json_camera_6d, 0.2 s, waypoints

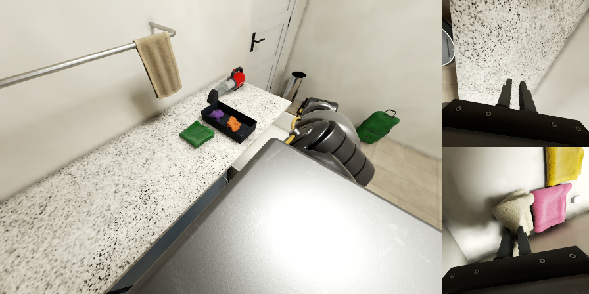R 350 220 873, 24 35 90, 62 -77 13, 11. L -500 256 295, -23 18 96, -73 -68 -5, 16. Base. Head -48 52. Camera 907, 0 -61 -79
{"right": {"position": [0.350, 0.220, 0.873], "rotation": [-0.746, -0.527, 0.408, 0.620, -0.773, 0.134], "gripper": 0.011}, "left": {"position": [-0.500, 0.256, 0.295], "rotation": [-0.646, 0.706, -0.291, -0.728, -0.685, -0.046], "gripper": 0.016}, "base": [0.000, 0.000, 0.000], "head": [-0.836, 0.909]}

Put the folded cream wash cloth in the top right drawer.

{"right": {"position": [0.348, 0.223, 0.873], "rotation": [-0.745, -0.528, 0.407, 0.627, -0.764, 0.156], "gripper": 0.007}, "left": {"position": [-0.500, 0.256, 0.295], "rotation": [-0.646, 0.706, -0.291, -0.727, -0.685, -0.046], "gripper": 0.016}, "base": [0.000, 0.000, 0.000], "head": [-0.833, 0.909]}
